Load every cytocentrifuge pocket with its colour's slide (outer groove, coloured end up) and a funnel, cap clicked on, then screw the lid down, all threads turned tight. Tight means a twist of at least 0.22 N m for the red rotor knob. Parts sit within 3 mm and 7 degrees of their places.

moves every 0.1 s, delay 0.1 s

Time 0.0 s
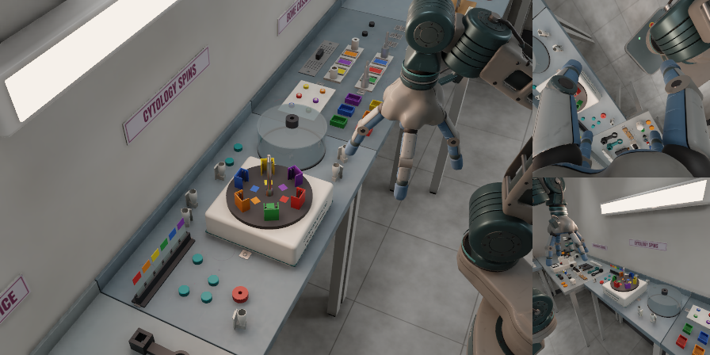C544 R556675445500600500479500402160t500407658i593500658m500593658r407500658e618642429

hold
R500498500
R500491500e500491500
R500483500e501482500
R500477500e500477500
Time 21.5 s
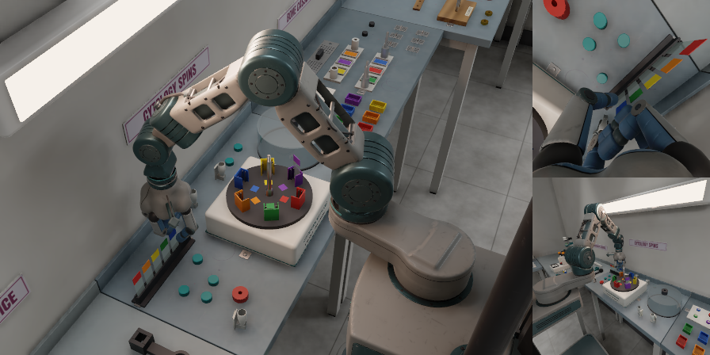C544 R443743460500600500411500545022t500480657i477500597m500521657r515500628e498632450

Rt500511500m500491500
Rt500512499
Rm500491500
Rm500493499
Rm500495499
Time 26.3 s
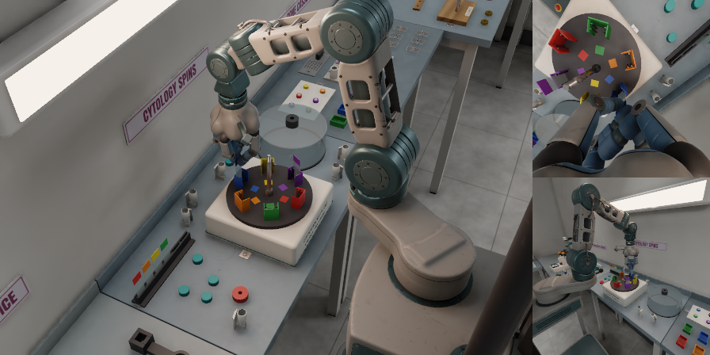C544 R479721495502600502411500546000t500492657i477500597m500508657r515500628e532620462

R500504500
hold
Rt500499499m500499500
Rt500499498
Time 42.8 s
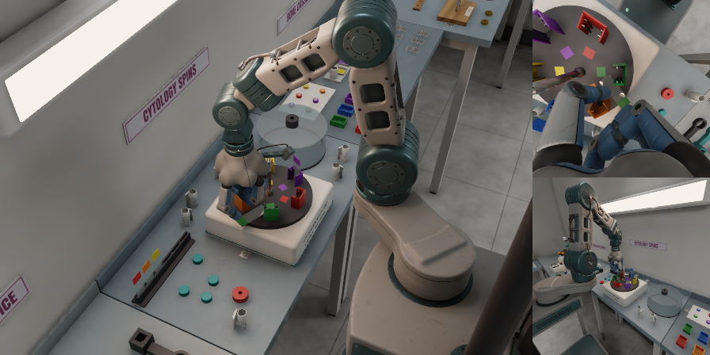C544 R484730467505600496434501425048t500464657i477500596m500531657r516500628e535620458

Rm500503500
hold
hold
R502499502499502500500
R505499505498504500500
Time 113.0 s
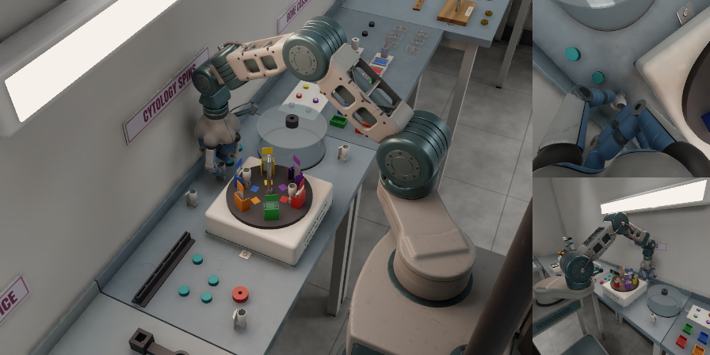C544 R466749521501600500468501405034t500473657i477500596m500527657r516500628e518647488

hold
hold
hold
Rt500509500m500491500
Rt500511500
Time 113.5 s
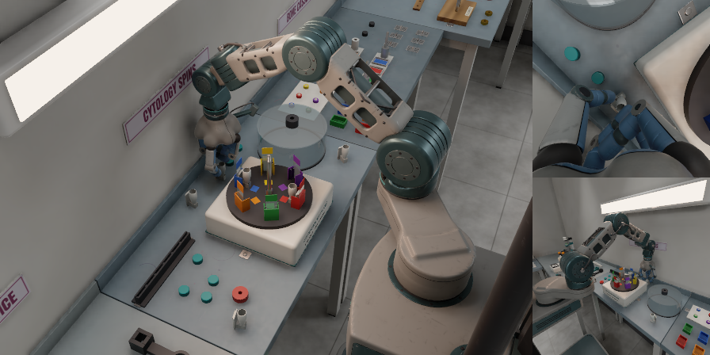C544 R466749521501600501468501405034t500473657i477500596m500527657r516500628e518647488

Rm500491500
Rt500504500
Rt500502500m500496500
Rt500503500m500494499
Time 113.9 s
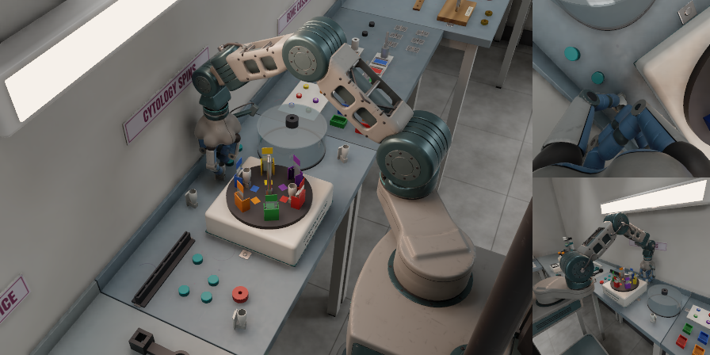C544 R466749521501600501468501405016t500483658i477500596m500518658r516500628e518647488

Rt500504499m500492498
Rt500505499m500491497
Rt500506497m500490495
Rm500490494
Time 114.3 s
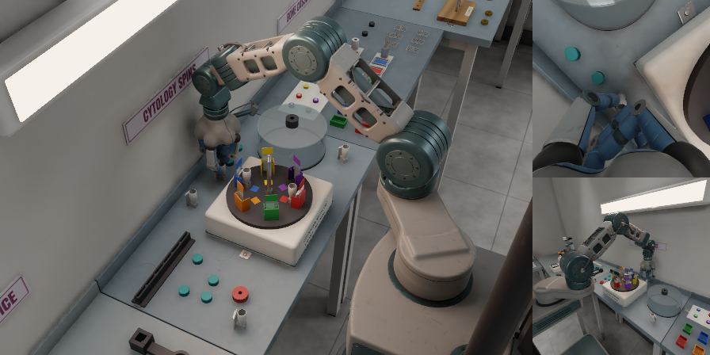C544 R466749521501600501468501405015t500483658i477500596m500517659r516500628e518647488

hold
hold
R501495499
R501487498500501500500
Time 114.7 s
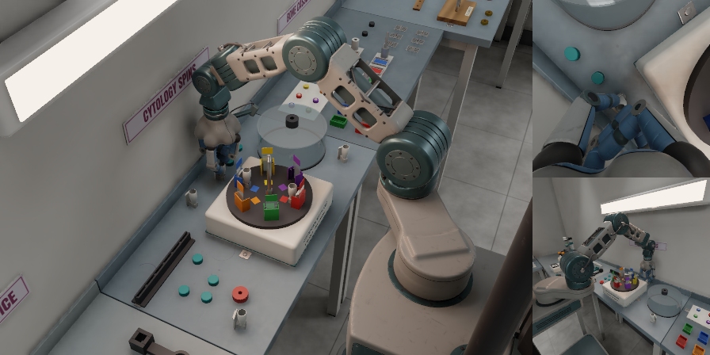C544 R466749521501600501468501405014t500484658i477500596m500516658r516500628e518647488

R504471494500505500500
R508457488500511500500
R515446480500517500500
R520443474500523500500
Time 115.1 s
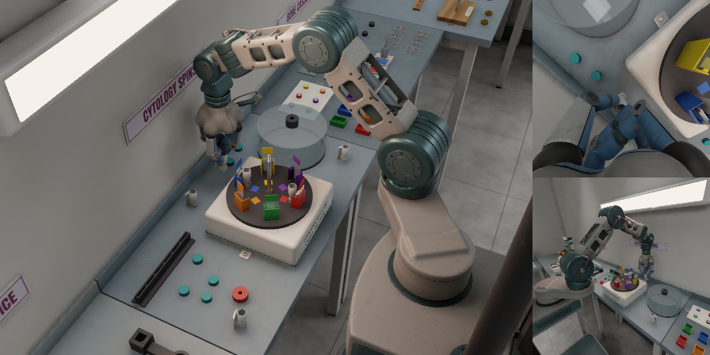C544 R468735518500600501458501409014t500484658i477500596m500516658r516500628e522640485

R523442472499526500500
R525444472499527499500e538474478
R527455473499527499500
R528468474499528499500
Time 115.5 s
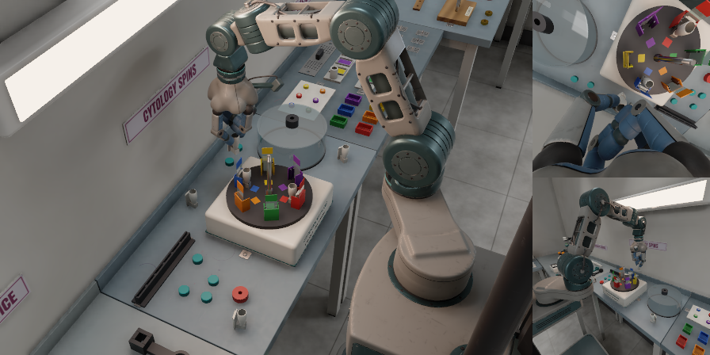C544 R477714508500600501431501427014t500484658i477500596m500516658r516500628e537626475

R529484477499528499500
R530499480499527499500
R528515491499525500500
R523526501499521500500
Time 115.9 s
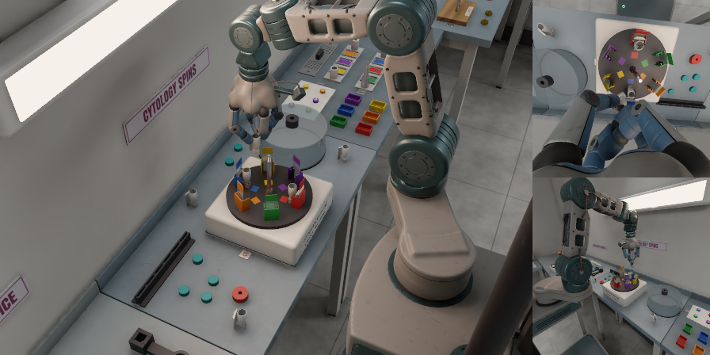C544 R491707497500600501407501464014t500484658i477500596m500516658r516500628e551620468

R513525506499514499500
R505517506500508499500
R500508504500503500500
hold
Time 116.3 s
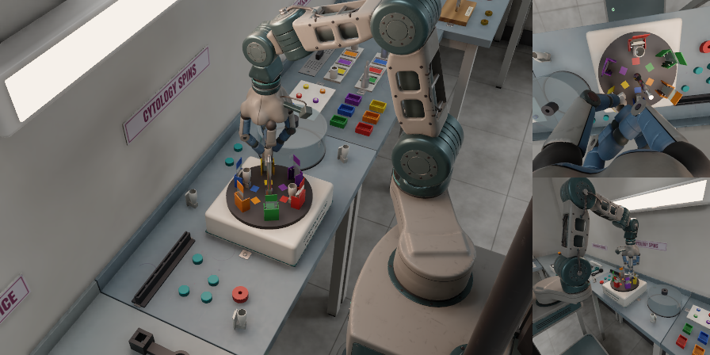C544 R495716499501600500402501482014t500484658i477500596m500516658r516500628e553620469

R500500501
hold
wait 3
R499503503500498499500
R499505505500497498500
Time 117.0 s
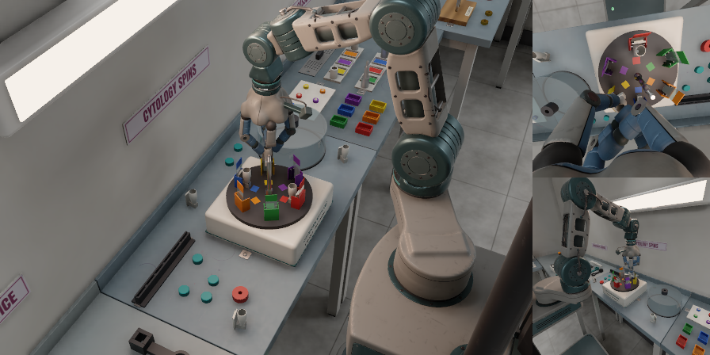C544 R495717500501600500402501482014t500484658i477500596m500516658r516500628e553621469

R499508504
R499509502501499499500
R500512500
R500515500
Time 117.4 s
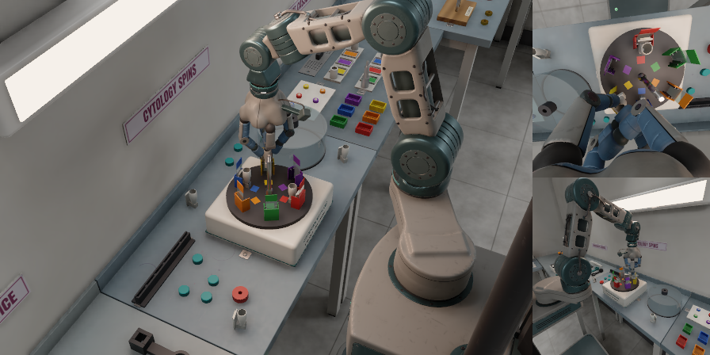C544 R495720501503600500402503479014t500484658i477500596m500516658r516500628e550622471

R500515500
R501514500
R501512500
R500508500
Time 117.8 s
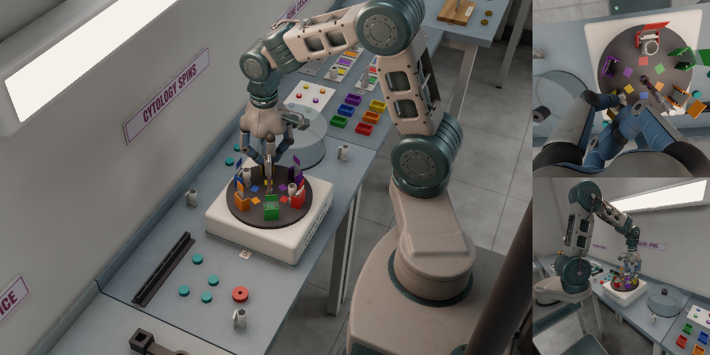C544 R495726501503600500402503479014t500484658i477500596m500516658r516500628e547623472

R500504500
hold
hold
Rt500484499m500509499
Rt500488497
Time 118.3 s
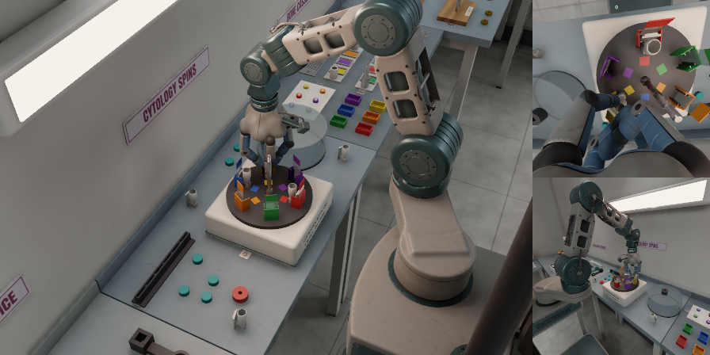C544 R495728501503600501402503479014t500483658i477500596m500516658r516500628e546623472

Rt500488496m500509499
Rt500496500m500507501
Rt500501502m500503501
Rt500503503
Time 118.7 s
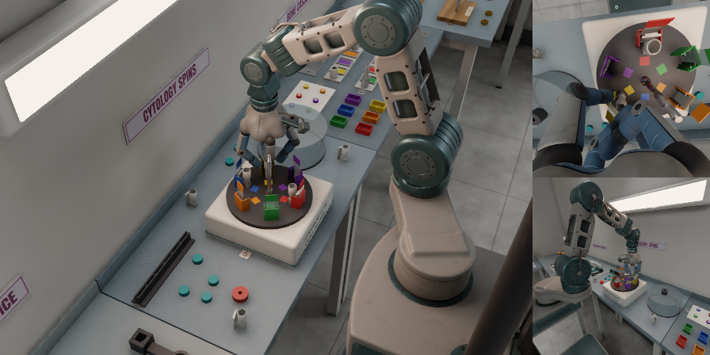C544 R495728501503600501402503479036t500470655i477500596m500525656r516500628e546623472

hold
Rt500502500
hold
Rt500501500
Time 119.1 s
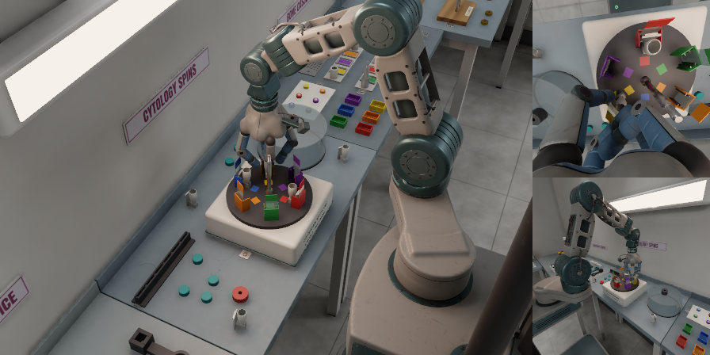C544 R495728501503600501402503479035t500473658i477500596m500527657r516500628e546623472

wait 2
R500494500
R499486500
R496473499500499500500
R490464499499497500500
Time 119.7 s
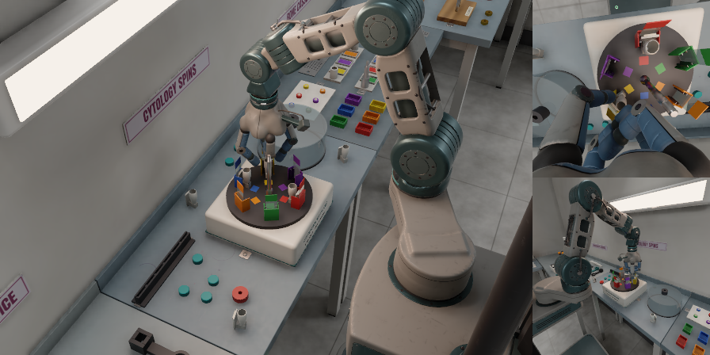C544 R495726501503600501402503479034t500474658i477500596m500527657r516500628e547623472

R476470498499493500500
R461483497500488501500
R448500496500484501500
R442514496500483501500
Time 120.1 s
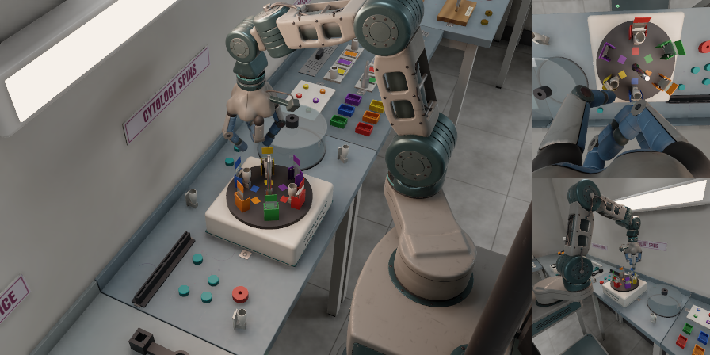C544 R486714500502600500405502469034t500474658i477500596m500527657r516500628e544622470

R440533495500482501500e446528510
R441548495500482501500e443535510
R451555496499485501500
R461553497500489502500
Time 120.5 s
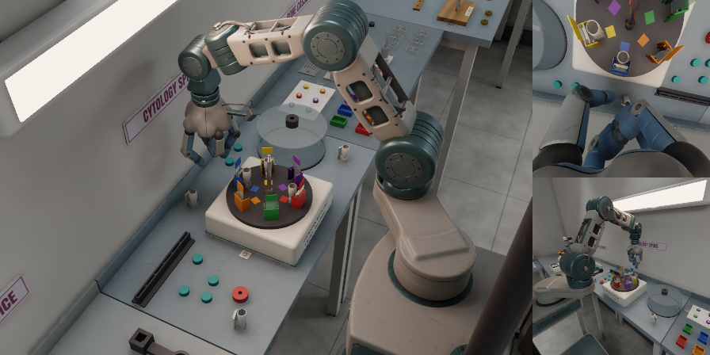C544 R464723499502600500414501449034t500474658i477500596m500527657r516500628e522633474

R477538498500494502500
R491521499500497502500
R498509500
hold
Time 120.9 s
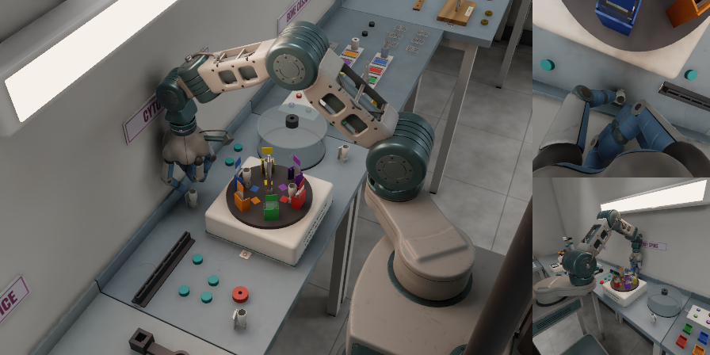C544 R450742497501600499422500437034t500474658i477500596m500527657r516500628e509643476

hold
hold
hold
R500505501501501500500
R500509501
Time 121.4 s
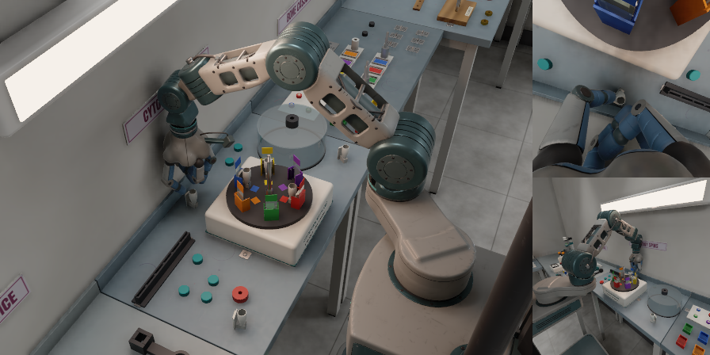C544 R450743497500600499422499437034t500474658i477500596m500527657r516500628e509643476

R500512500501500500500
R500512500
R500511500
R500508500
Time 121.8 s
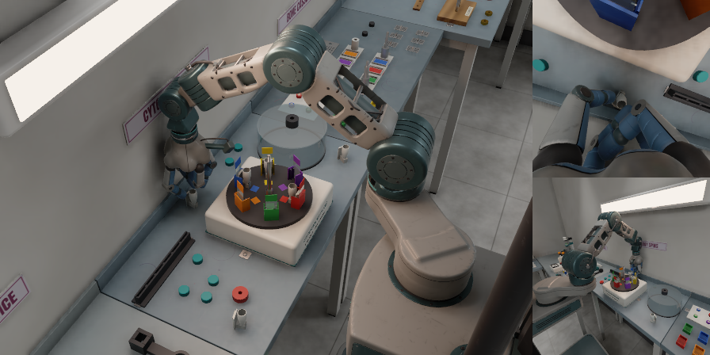C544 R450747498500600500422500437034t500474658i477500596m500527657r516500628e508645476

R500505500
hold
hold
hold
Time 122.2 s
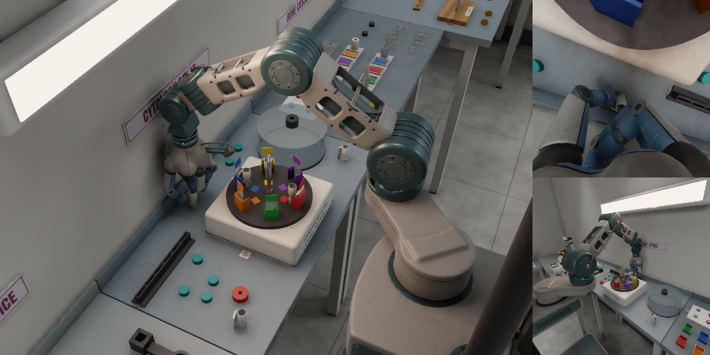C544 R450749498500600501422500437034t500474658i477500596m500527657r516500628e507646476

Rt500510500m500491501
hold
Rm500491500
hold
Rt500502500m500496499
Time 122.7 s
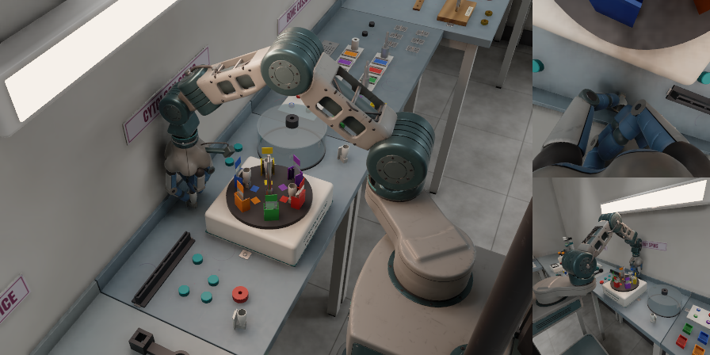C544 R450749498500600501422500437017t500483658i477500596m500519658r516500628e507646476

Rt500503499m500494498
Rt500504499m500493497
Rt500505498m500491496
Rt500505497m500491495
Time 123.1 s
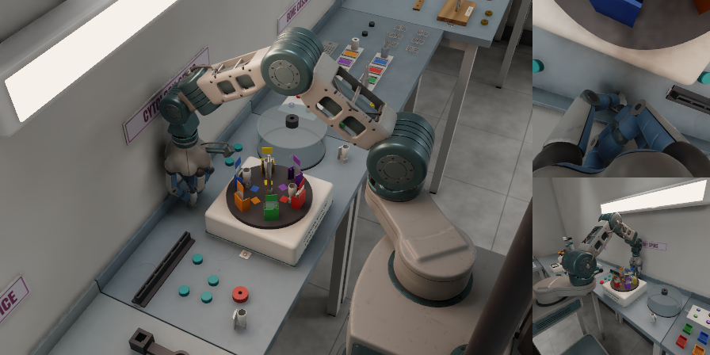C544 R450749498500600501422500437015t500483658i477500596m500517658r516500628e507646476

Rt500506497m500490495
Rt500506496m500489494
hold
R501499500
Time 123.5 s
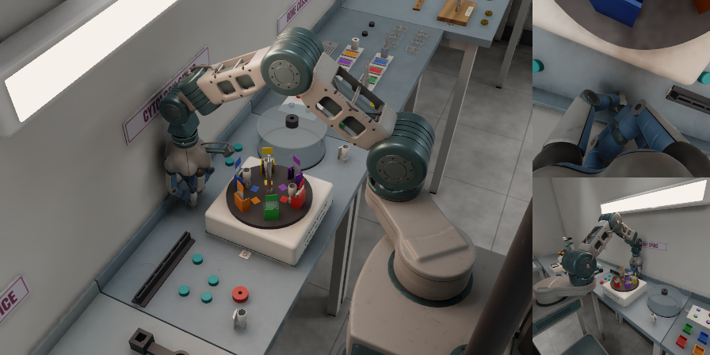C544 R450749498500600501422500437014t500484657i477500596m500516658r516500628e507646476

R503494499500498500500
R506485497500495500500
R514468492500488500500
R522452488500481500500
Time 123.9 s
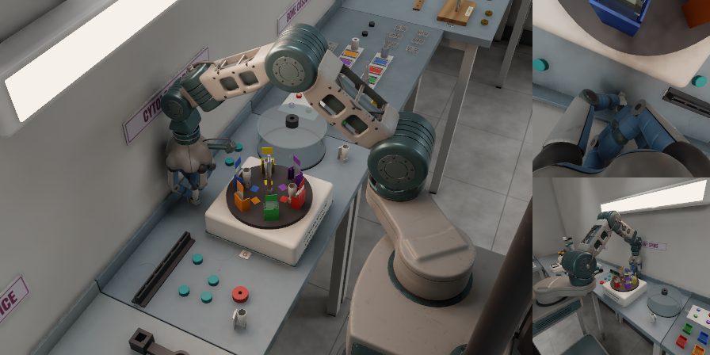C544 R451747497500600501424500435013t500484657i477500596m500516657r516500628e509644476

R530442485500476500500
R533439483500473499500
R533439482500472499500
R533441482499472499500
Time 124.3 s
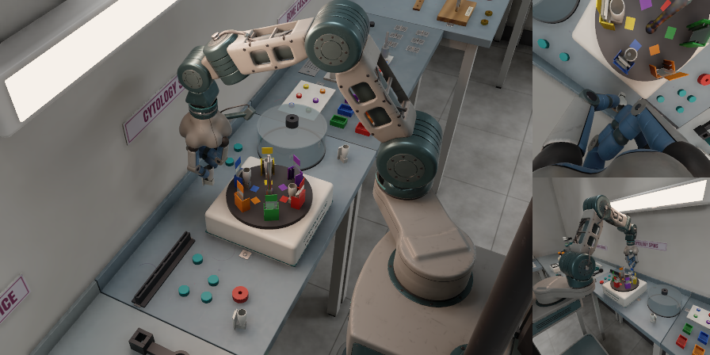C544 R464721490499600501453501412013t500484657i477500596m500516657r516500628e526630470

R534453483499471499500
R534468482500471499500
R534487482500471499500
R532502483499472498500
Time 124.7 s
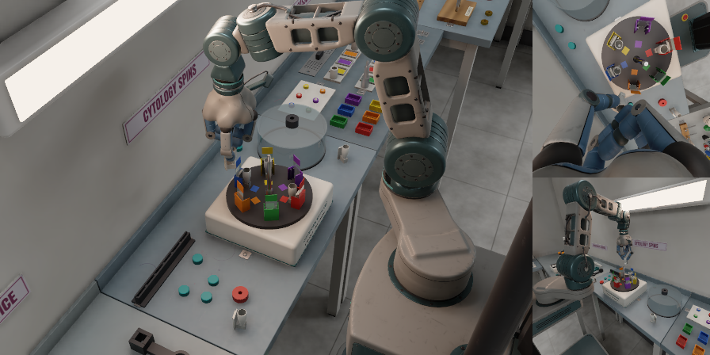C544 R476704484498600501488501401013t500484657i477500596m500516657r516500628e545621465

R522520489499474499500
R511532494500478499500
R502530499500485499500
R497520501500492500500
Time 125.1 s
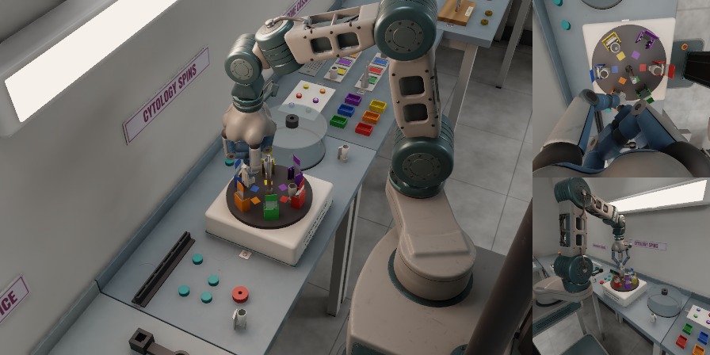C544 R486713479500600501528501404013t500484657i477500596m500516657r516500628e552620463

R497509502500496500500
R499503501500499500500
hold
hold
R500500500
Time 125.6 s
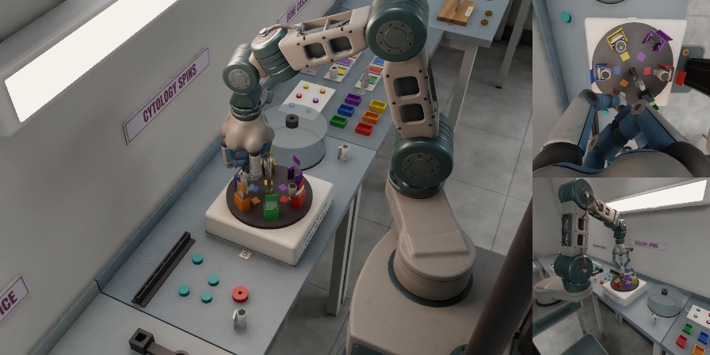C544 R485717479500600500533500406013t500484657i477500596m500516657r516500628e549620464

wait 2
R497503498500499500500
R495506497499498501500
R496508498
R499509500500500500500e497504502
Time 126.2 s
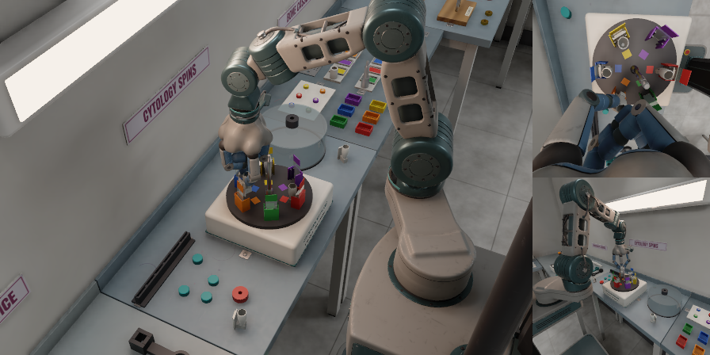C544 R484718479499600500534500406013t500484657i477500596m500516657r516500628e548621464

R500512500e496505502
R500514500e495505502
R500515500
R500515500
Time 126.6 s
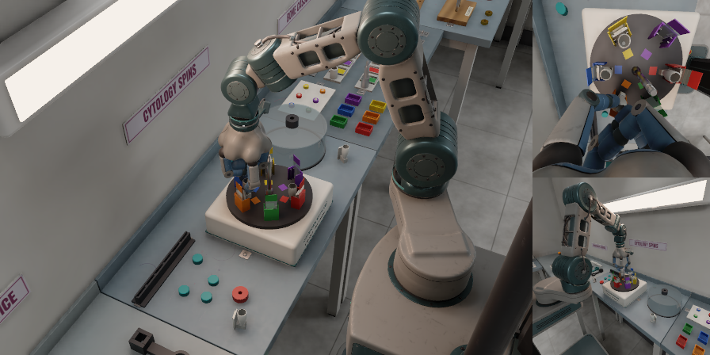C544 R484724479499600500534500406013t500484657i477500596m500516657r516500628e546623465

R500512500
R500508500
R500504500
hold
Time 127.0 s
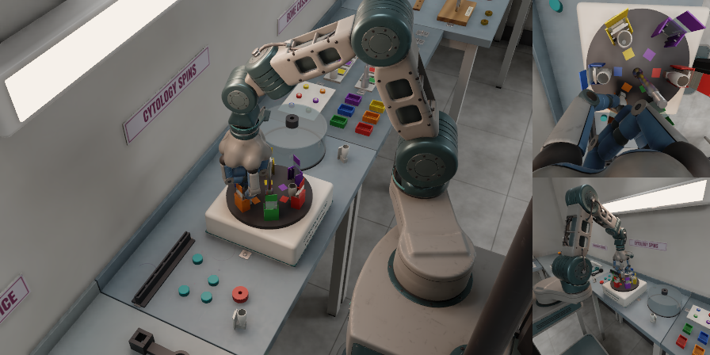C544 R484728479499600500534500406013t500484657i477500596m500516657r516500628e543624466

Rt500501501m500500501
hold
Rt500491501m500510501
Rt500486498m500509499
